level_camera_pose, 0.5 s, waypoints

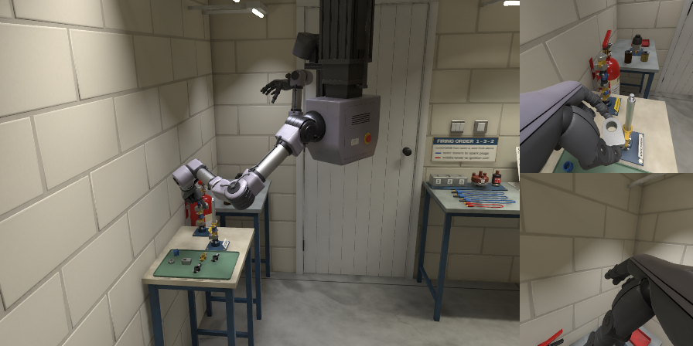R 39 222 2192, -67 74 0, -42 -38 82, 96, tips 15 -12 123, 26 105 124, 5 106 125, -16 106 122, -40 102 103. L -278 665 1754, 46 88 13, 43 -10 -90, 24, tips 14 -18 124, 23 -70 125, 5 -45 63, -12 -43 56, -28 -40 51. Base. Camera 912, -1 28 96, 100 2 0
R510556798433574500458462582096t500500500i500500500m500500500r500500500l500500500 L431666688546588513543490410024t500500500i500500500m500500500r500500500l500500500 B500500500

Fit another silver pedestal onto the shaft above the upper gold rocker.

R510555798 L438657703548587494505491401009t503484497i499515496m500501501l500501501
